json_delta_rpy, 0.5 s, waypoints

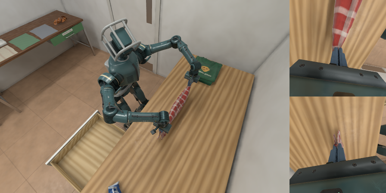R 535 -265 1006, 0 0 -100, -100 0 0, 2. L 541 228 1008, 1 -1 -100, -100 0 -1, 2. Base. Camera 646 -590 1902, -34 46 -82, 84 55 -4

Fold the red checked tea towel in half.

{"right": {"position": {"x": 3.6, "y": 0.7, "z": 12.1}, "rotation": {"roll": -0.1, "pitch": 0.0, "yaw": 0.0}, "grip": 0.01}, "left": {"position": {"x": 3.4, "y": 1.1, "z": 11.5}, "rotation": {"roll": -0.2, "pitch": 0.1, "yaw": 0.0}}, "base": {"forward": -0.1, "left": 0.2, "turn_left": 0.0}}
